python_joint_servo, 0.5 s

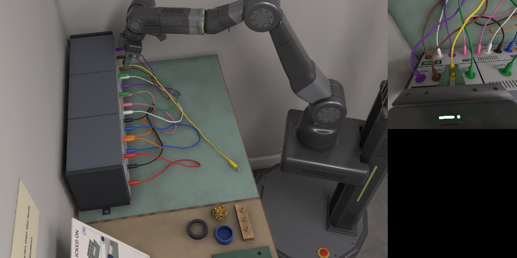R joints -6 43 50 6 69 -17, 746 33 147, 31 13 -94, -38 93 0, 10. Torso joints 358. Base. Camera 263 1071 1130, 15 -63 -77, -97 -22 -1
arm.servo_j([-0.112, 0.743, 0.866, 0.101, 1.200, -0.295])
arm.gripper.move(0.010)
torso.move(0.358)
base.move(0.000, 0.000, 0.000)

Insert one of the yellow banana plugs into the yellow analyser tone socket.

arm.servo_j([-0.119, 0.790, 0.794, 0.097, 1.224, -0.284])
arm.gripper.move(0.000)
